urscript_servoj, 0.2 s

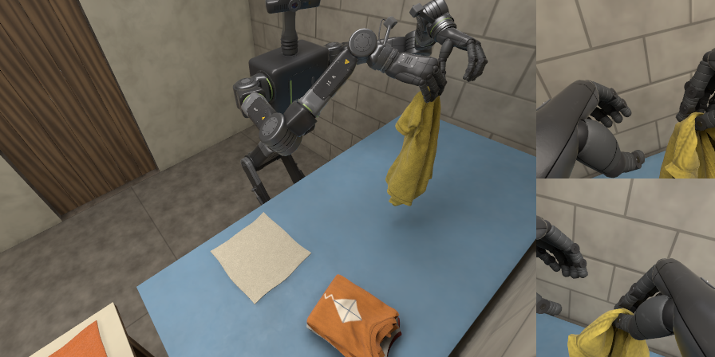R joints 94 20 -51 94 48 -78 68, 563 10 1321, 37 50 -79, 91 0 42, 0, tips 14 36 126, 20 50 125, 4 50 125, -13 47 122, -28 49 109. L joints 100 40 -60 97 65 -67 63, 566 97 1326, 36 -50 -78, -91 0 -42, 47, tips 15 -16 125, 21 -78 126, 4 -78 125, -13 -78 121, -28 -80 110. Torso joints 325. Base. Camera 873 -732 1712, -61 39 -69, 61 79 -9
servoj([1.6390, 0.3560, -0.8956, 1.6493, 0.8461, -1.3680, 1.1873]) # right
rq_move(255) # right
set_thumb([0.014, 0.036, 0.126]) # right
set_index([0.020, 0.050, 0.125]) # right
set_middle([0.004, 0.050, 0.125]) # right
set_ring([-0.013, 0.047, 0.122]) # right
set_little([-0.028, 0.049, 0.109]) # right
servoj([1.7442, 0.6945, -1.0385, 1.7002, 1.1333, -1.1692, 1.1006]) # left
rq_move(130) # left
set_thumb([0.015, -0.016, 0.125]) # left
set_index([0.021, -0.078, 0.126]) # left
set_middle([0.004, -0.078, 0.125]) # left
set_ring([-0.013, -0.078, 0.121]) # left
set_little([-0.028, -0.080, 0.110]) # left
set_torso([0.325])
set_base([0.000, 0.000, 0.0000])

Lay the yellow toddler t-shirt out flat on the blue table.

servoj([1.6424, 0.3550, -0.8945, 1.6478, 0.8477, -1.3699, 1.1865]) # right
set_thumb([0.016, 0.058, 0.118]) # right
set_index([0.020, 0.039, 0.122]) # right
set_middle([0.005, 0.046, 0.123]) # right
servoj([1.7522, 0.7346, -1.0452, 1.7252, 1.1496, -1.1635, 1.1252]) # left
rq_move(104) # left
set_thumb([0.015, -0.011, 0.125]) # left
set_index([0.021, -0.083, 0.126]) # left
set_middle([0.004, -0.083, 0.125]) # left
set_ring([-0.013, -0.083, 0.121]) # left
set_little([-0.028, -0.086, 0.110]) # left
set_torso([0.323])
set_base([0.000, 0.000, -0.0001])
